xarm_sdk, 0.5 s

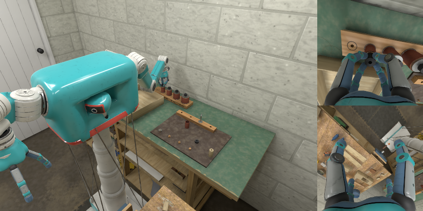R 298 -379 454, 1 -9 -100, 2 100 -9, 126, tips 0 -73 123, 72 0 123, 0 72 123, -72 0 123. L -162 742 105, 1 1 -100, 57 82 1, 23, tips 0 17 124, 17 0 124, 0 -20 124, -20 0 124. Base. Camera 775 -360 901, -55 61 -58, 75 66 -1
right.set_servo_cartesian([298.2, -379.2, 454.1, -175.0, 0.6, 178.8])
right.set_gripper_position(850)
right.move_thumb(0.0, -72.6, 123.2)
right.move_index(72.5, 0.0, 123.2)
right.move_middle(0.0, 72.4, 123.3)
right.move_ring(-72.4, 0.0, 123.2)
left.set_servo_cartesian([-161.8, 741.6, 105.3, 179.4, 0.1, 145.0])
left.set_gripper_position(155)
left.move_thumb(0.0, 16.7, 124.3)
left.move_index(16.8, 0.0, 123.9)
left.move_middle(0.0, -19.7, 123.5)
left.move_ring(-20.1, 0.0, 124.1)
base.move(0.0, 0.0, 0.0)

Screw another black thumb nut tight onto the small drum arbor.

right.set_servo_cartesian([298.1, -379.0, 454.2, -175.0, 0.6, 178.8])
left.set_servo_cartesian([-162.5, 741.7, 104.8, 179.2, -0.3, 133.9])
left.set_gripper_position(37)
left.move_thumb(0.0, 7.7, 119.8)
left.move_index(5.8, 0.0, 118.2)
left.move_middle(0.0, -5.8, 118.3)
left.move_ring(-4.4, 0.0, 117.6)
base.move(0.1, 0.0, 0.0)
